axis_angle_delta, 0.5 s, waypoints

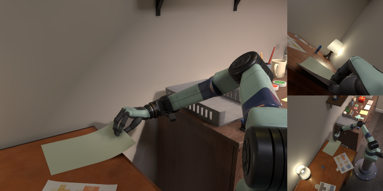R 622 42 784, 5 71 -71, 5 70 71, 0, tips 15 38 125, 21 50 126, 4 51 126, -12 47 122, -28 49 110. Camera -248 457 1278, 81 -49 -34, -52 -85 -1

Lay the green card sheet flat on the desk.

position: 0.2 3.7 9.7; rotation: -1.00 0.08 0.00 10.4; thumb: 0.0 1.3 -0.4; index: -0.1 -0.6 -0.2; middle: 0.0 -0.3 -0.2; ring: 0.0 -0.1 0.0; little: 0.0 0.0 0.0
